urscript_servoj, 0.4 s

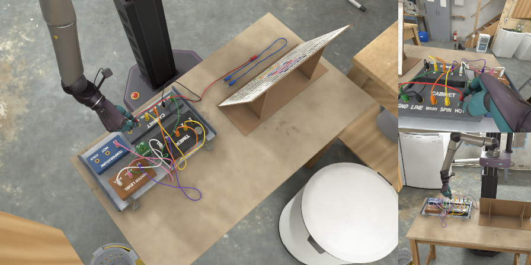R joints 67 75 -2 87 -100 -52 65, 370 -335 61, 18 47 -86, 97 -25 6, 0, tips 14 37 124, 16 58 127, 7 45 64, -10 42 57, -22 41 52. Torso joints 862. Base. Camera 930 -433 1149, -33 21 -92, 63 77 -5
servoj([1.1713, 1.3020, -0.0403, 1.5226, -1.7429, -0.9149, 1.1276])
rq_move(255)
set_thumb([0.014, 0.037, 0.124])
set_index([0.016, 0.058, 0.127])
set_middle([0.007, 0.045, 0.064])
set_ring([-0.010, 0.042, 0.057])
set_little([-0.022, 0.041, 0.052])
set_torso([0.862])
set_base([0.000, 0.000, 0.0000])

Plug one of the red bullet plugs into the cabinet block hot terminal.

servoj([1.1712, 1.3055, -0.0425, 1.5189, -1.7445, -0.9147, 1.1290])
set_thumb([0.015, 0.047, 0.121])
set_index([0.017, 0.047, 0.124])
set_ring([-0.010, 0.042, 0.058])
set_little([-0.021, 0.041, 0.052])
set_base([0.000, 0.000, 0.0001])
